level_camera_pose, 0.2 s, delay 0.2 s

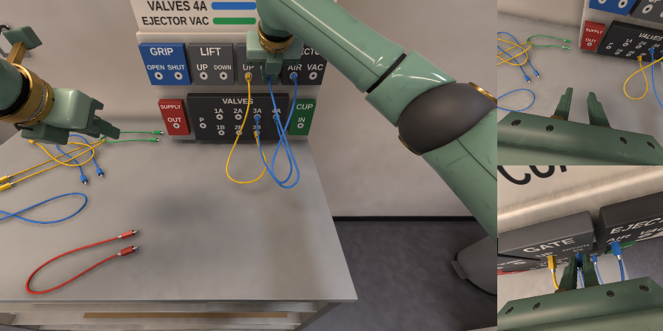R 52 220 525, 0 83 56, 100 0 0, 12. L -270 232 311, 6 81 58, 100 0 -10, 28. Base. Head 0 46. Camera 1286, 0 72 69, 100 0 0
R513555381500583556600500500012 L433558328506581558600500490028 B500500500 E500500

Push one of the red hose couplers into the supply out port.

R513555384500583556600500500000 E500499
